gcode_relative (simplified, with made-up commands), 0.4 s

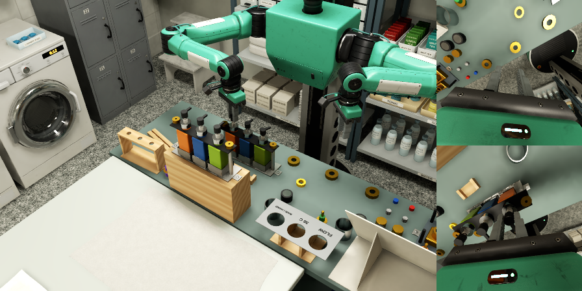R 532 -35 180, 1 1 -100, -31 -95 -2, 20. L 443 361 231, 0 0 -100, -65 -76 0, 32. Base. Camera 1535 810 1162, -56 -52 -65, -64 77 -7

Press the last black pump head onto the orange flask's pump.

T1 G91 G1 X0.4 Y0.0 Z-9.3 A0.0 B0.0 C0.0 S10.3
